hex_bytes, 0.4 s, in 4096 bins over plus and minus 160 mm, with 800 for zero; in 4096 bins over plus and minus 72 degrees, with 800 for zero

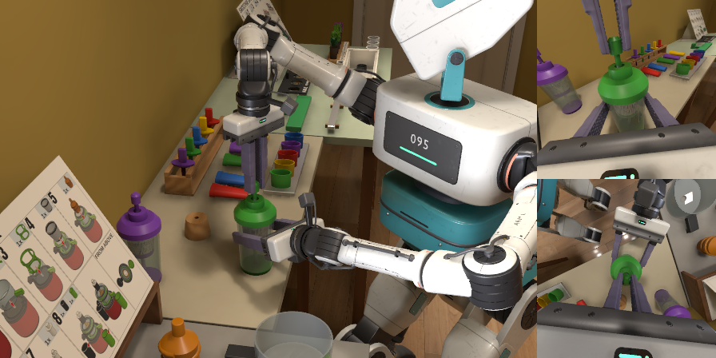R -34 692 1221, -1 100 0, -69 -1 -73, 18. L -37 809 1225, -58 34 74, 78 0 62, 78. Base. Camera 1663, 0 49 87, 100 1 0

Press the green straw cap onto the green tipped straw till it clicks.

7FC804798800800800FFF80080080080080080070E800800800
